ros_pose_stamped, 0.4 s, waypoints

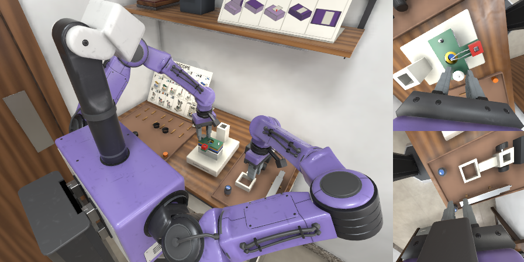R 450 -170 172, 0 0 -100, 100 0 0, 22. L 493 131 139, 0 0 -100, -92 39 0, 35. Base. Camera -64 -403 812, 53 55 -64, 72 -69 0
right_pose: {position: {x: 0.4504, y: -0.1702, z: 0.1720}, orientation: {x: 0.706, y: 0.708, z: -0.001, w: 0.000}}
right_gripper: {position: 0.0223}
left_pose: {position: {x: 0.4933, y: 0.1309, z: 0.1386}, orientation: {x: -0.551, y: 0.834, z: -0.001, w: 0.002}}
left_gripper: {position: 0.0355}
base: {forward: 0.0000, left: 0.0000, turn_left: 0.000}

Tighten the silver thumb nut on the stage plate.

right_pose: {position: {x: 0.4502, y: -0.1703, z: 0.1719}, orientation: {x: 0.706, y: 0.708, z: -0.001, w: 0.000}}
left_pose: {position: {x: 0.4931, y: 0.1310, z: 0.1384}, orientation: {x: -0.575, y: 0.818, z: -0.005, w: 0.002}}
left_gripper: {position: 0.0174}
base: {forward: -0.0001, left: 0.0000, turn_left: 0.000}
